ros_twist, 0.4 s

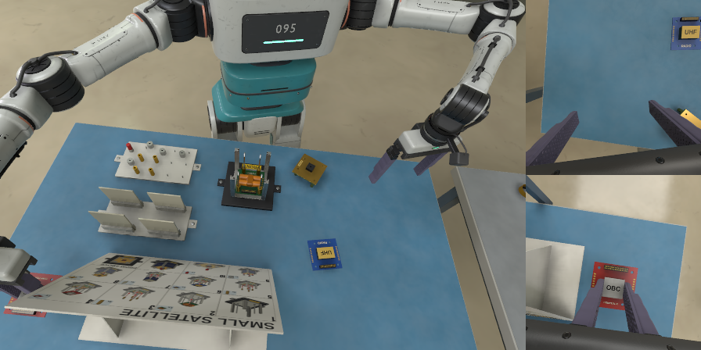R 555 -618 952, 16 -5 -99, -30 -95 0, 35. L 449 269 989, 0 0 -100, 0 -100 0, 128. Base. Camera 734 -222 1603, -48 18 -86, 22 97 8

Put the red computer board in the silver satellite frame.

right_twist: {linear: {x: 0.000, y: 0.000, z: 0.000}, angular: {x: 0.00, y: 0.00, z: 0.00}}
right_gripper: {position: 0.025}
left_twist: {linear: {x: 0.000, y: 0.000, z: 0.000}, angular: {x: 0.00, y: 0.00, z: 0.00}}
left_gripper: {position: 0.128}
cmd_vel: {linear: {x: -0.095, y: 0.002}, angular: {z: -0.125}}
